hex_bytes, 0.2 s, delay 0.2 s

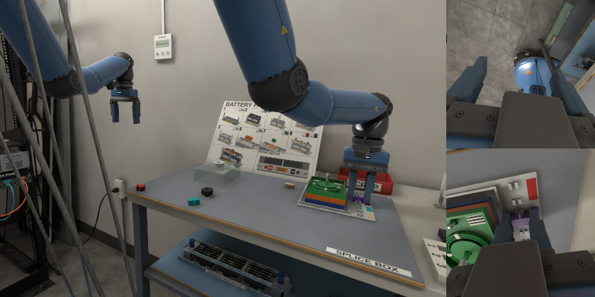R 359 228 564, 0 100 0, 89 0 -45, 26. L -392 84 941, 0 100 0, 94 0 -33, 94. Base. Camera 261, 1 20 98, 100 -3 0

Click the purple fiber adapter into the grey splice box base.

7FD7FD7F3800800800D46800800800800800800000800800800
